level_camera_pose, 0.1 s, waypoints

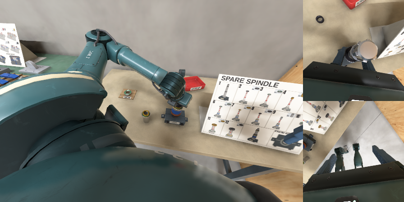R 365 229 57, 0 100 0, 69 0 -72, 110. L 135 361 344, 34 83 45, 78 1 -62, 46. Base. Head 46 46. Camera 503, 0 72 69, 100 0 0
R591557264500600500569500428110 L534590336534583545578501438046 B500500500 E500500

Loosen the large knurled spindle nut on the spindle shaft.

L534590336520583552593501463036 B500500501 E497498
